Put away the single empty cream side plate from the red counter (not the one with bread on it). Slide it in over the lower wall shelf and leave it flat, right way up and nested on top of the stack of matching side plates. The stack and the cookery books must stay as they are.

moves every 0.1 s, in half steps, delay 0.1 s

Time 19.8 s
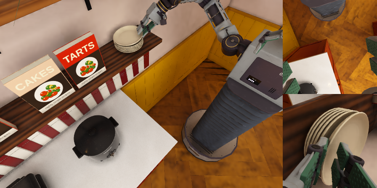C557 R493629437432572487429431488019e599625510 L607595342499600500569500428112e697574316

R520492502
R526492505
R532490505
R540488503500500500540
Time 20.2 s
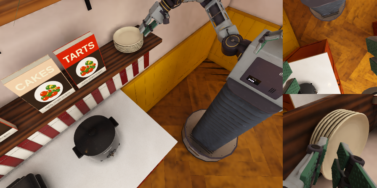C557 R497629438432572487429431488019e602625511 L607595342500600500569500428112e697574316

R550484499500500500540
R564478492500500500540
R579474480500500500540
R583476474500500498540
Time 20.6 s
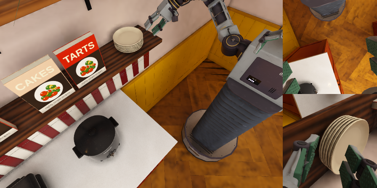C557 R508625437431572487429430488057e608625513 L607595342500600500569500428112e697574316

R583482474500500498540
R571488478500500498532
R552492483
R530496489
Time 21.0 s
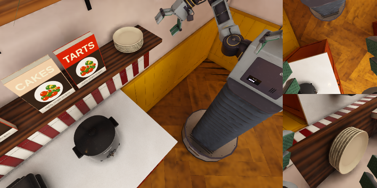C557 R524622432432572487429431488112e614624514 L607595342499600500569500428112e697574316

hold
R504498500500500500500
hold
hold
